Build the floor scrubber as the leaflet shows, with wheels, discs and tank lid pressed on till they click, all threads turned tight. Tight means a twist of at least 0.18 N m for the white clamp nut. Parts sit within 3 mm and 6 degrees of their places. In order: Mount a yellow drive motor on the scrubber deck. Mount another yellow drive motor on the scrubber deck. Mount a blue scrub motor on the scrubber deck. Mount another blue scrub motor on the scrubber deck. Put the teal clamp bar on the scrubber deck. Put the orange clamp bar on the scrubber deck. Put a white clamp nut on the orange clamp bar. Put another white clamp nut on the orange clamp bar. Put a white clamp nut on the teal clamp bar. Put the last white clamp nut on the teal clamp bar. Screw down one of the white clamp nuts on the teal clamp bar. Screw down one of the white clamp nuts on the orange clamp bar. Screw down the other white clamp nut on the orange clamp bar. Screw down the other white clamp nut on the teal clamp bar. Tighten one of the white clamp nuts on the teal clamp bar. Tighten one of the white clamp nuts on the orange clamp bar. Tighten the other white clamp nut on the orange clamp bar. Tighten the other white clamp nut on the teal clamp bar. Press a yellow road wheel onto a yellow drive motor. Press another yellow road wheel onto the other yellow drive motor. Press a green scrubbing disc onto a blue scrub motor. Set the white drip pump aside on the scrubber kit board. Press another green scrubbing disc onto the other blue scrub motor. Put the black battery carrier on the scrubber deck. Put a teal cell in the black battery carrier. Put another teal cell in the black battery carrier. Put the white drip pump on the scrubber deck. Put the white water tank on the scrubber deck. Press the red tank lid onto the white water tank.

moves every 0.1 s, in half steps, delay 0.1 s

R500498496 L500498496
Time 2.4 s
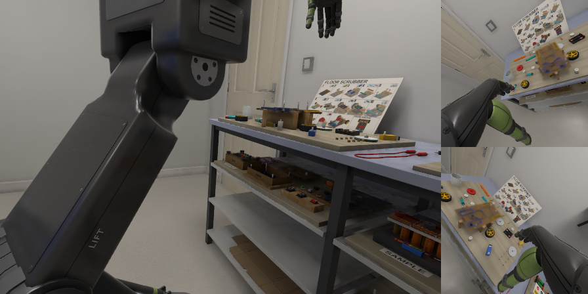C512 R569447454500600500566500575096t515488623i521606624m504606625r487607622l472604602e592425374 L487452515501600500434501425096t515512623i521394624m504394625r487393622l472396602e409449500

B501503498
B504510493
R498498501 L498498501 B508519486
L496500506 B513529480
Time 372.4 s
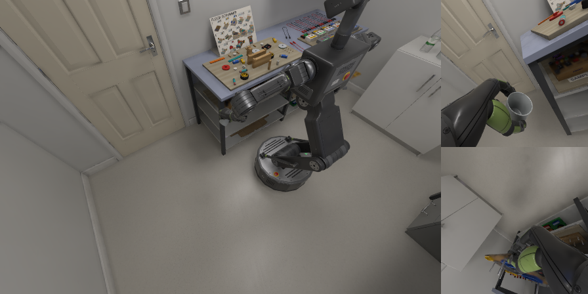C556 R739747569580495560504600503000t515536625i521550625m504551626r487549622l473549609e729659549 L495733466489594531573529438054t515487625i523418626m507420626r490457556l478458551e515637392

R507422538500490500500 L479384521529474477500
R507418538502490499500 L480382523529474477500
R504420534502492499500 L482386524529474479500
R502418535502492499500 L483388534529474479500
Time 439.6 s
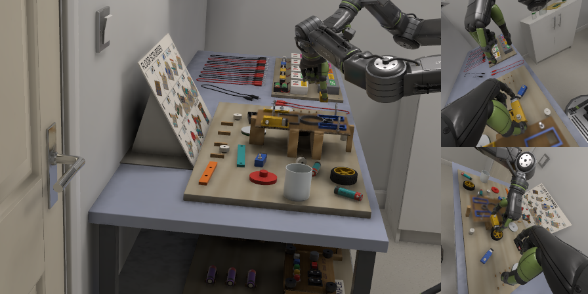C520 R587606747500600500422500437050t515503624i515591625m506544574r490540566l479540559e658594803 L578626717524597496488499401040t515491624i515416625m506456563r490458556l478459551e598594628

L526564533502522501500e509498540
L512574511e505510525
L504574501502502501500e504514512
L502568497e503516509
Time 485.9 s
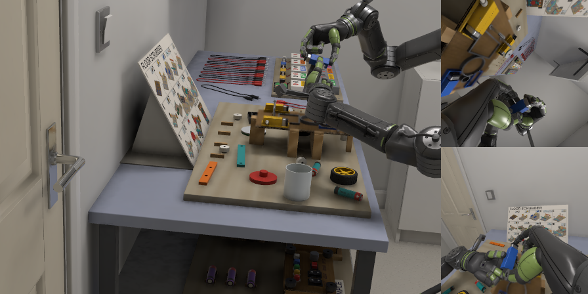C520 R566596691480565426403479508040t515509624i515585625m506543565r490541558l479540552e634615777 L566600687520435573509427432018t514470624i524437625m506437625r490457556l478458551e619622587

L501502496t500505500i499495500m500495500
L498518479t501509500i500490500m500491500r500502503l500501504
R504502501502500501500m500501500r500501499 L494532459498502503500t501507500i501494500m500493500r500501503l500501503
R513522502515502496500 L492530448492508519500r500502506l501502506
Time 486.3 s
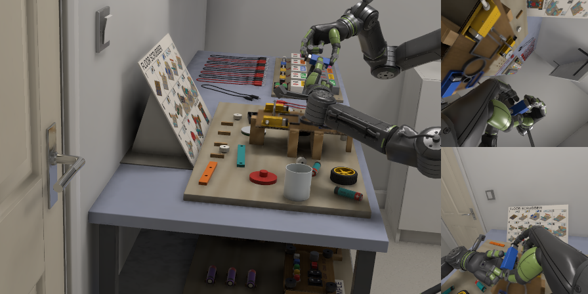C520 R566596691480565426403479508041t515509624i515584625m506544563r490541557l478541552e634615777 L565601685520435573509427432030t514476624i523431625m506431625r490457557l478459552e620622587

R525548505531506490500 L495520448487514537500t500501500r500501504l501501503
R536570508545508487500 L498506453483520549500l500500503
R542584510553508483500 L503496461480522554500r500500502l500500502
R545588509556508483500 L505490465479524558500r500500502
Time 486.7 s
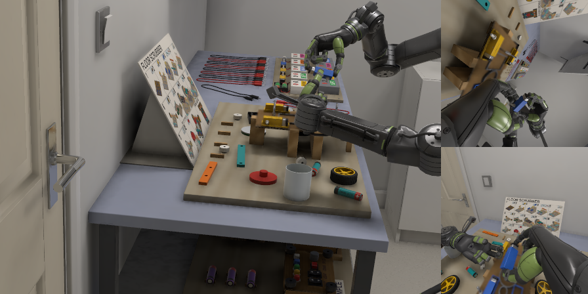C520 R571606692482579442402484508041t515509624i515584625m506545563r490542556l478541551e633613777 L564607674541448575521425437037t515480624i524428625m506427625r490459562l478460557e618619585

R540586508553510483500e472488474 L505490465479524558500r500500502
R534576507545508485500 L505488465478524557500r500500502l501500501
R525560505531506490500 L507490466479522556500
R515534503516502494500 L508488467480522557500
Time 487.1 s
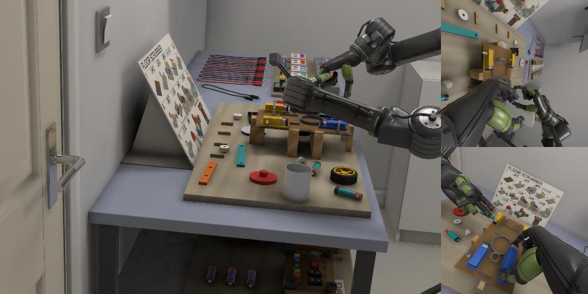C520 R579626695491597476401493510041t515509624i515584625m506545563r490542556l478541551e628612772 L566607666569484571542429443037t515480624i524428625m506427625r490459565l478461559e612609585

R506512502 L510488468479524558500e489454485
L512488469478524557500
L512490469478524557500
L512490469479524556500
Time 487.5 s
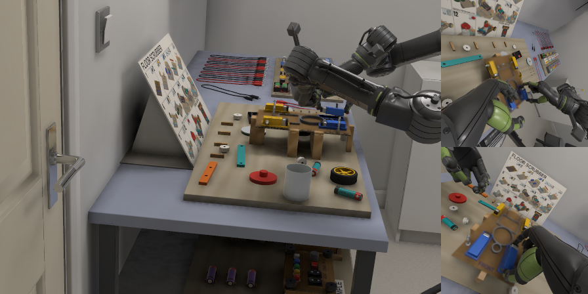C520 R581631695493598483401495511041t515509624i515584625m506545563r490542556l478541551e628613771 L567607658578527557561443444037t515480624i524428625m506427625r490459566l479461559e610600582

L513490467480522557500
L514490469479522558500
L516490470478522557500
L516492470479524556500
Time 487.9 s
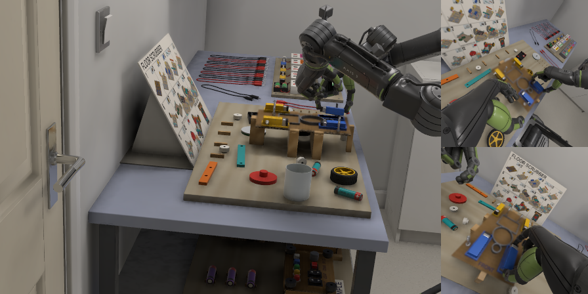C520 R581631695493598483401495511041t515509624i515584625m506545563r490542556l478541551e627613771 L569607650565566537571463440037t515480624i524428625m506427625r490459566l479461559e613595576

L517492468479524556500
L517494468480524557500
L519494469480524557500
L516496473480520550500
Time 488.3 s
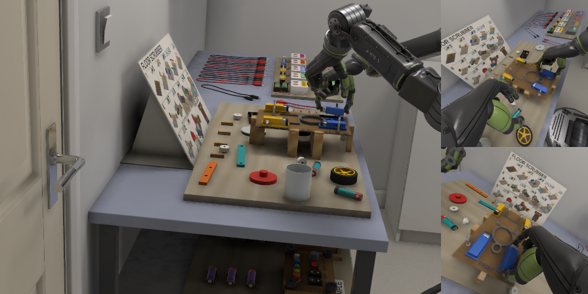C520 R581631695493598483401495511041t515509624i515584625m506545563r490542556l478541551e628613771 L571607642535592516571485432037t515480624i524428625m506427625r490459566l479461559e618592568

L516496477483516542500
L511498484488514531500e528488473
L508500488492510522500e524494480
L505498496
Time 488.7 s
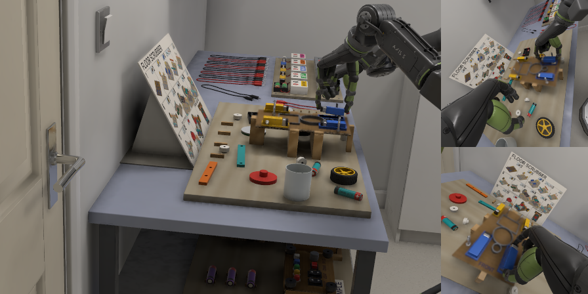C520 R581631695493598483401495511041t515509624i515584625m506545563r490542556l478541551e628613771 L573607636505600502565498424037t515480624i524428625m506427625r490459566l479461559e625590561

L504498501
L503498502500500500500
hold
hold
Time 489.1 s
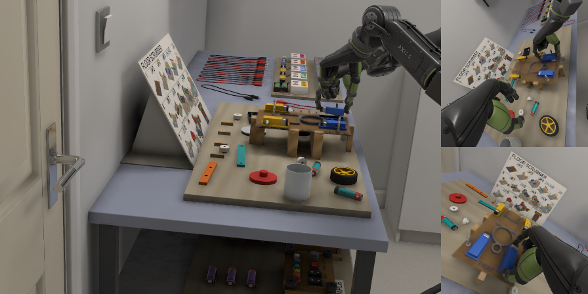C520 R581631695493598483401495511041t515509624i515584625m506545563r490542556l478541551e628612771 L573607635500600500563500422037t515480624i524428625m506427625r490459566l479461559e627590560

R502500501494498501500 L502498501
R501504503489498502500
R502506504491498503500
R504508505
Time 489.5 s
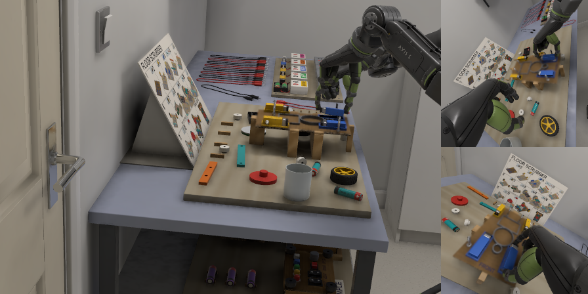C520 R581631695493597478401495510041t515509624i515584625m506545563r490542556l478541551e629613772 L573607635500600500563500422037t515480624i524428625m506427625r490459566l479461559e627590560

R507506505
R507504505501500498500
R500496500500500500500
hold
